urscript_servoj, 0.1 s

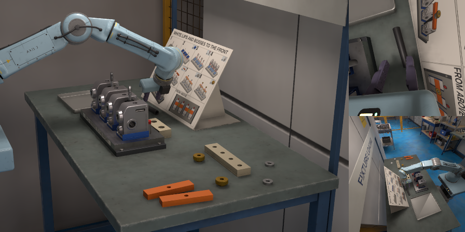R joints 0 61 -19 58 22 93 31, 724 7 65, -1 54 -84, 100 3 0, 38. Torso joints 521. Base. Camera -64 -1854 707, 40 86 -33, 91 -42 0
servoj([-0.0023, 1.0622, -0.3387, 1.0171, 0.3881, 1.6206, 0.5484])
rq_move(120)
set_torso([0.521])
set_base([0.000, 0.000, 0.0000])

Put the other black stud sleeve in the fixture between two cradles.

servoj([-0.0016, 1.0733, -0.3376, 1.0041, 0.3919, 1.6175, 0.5524])
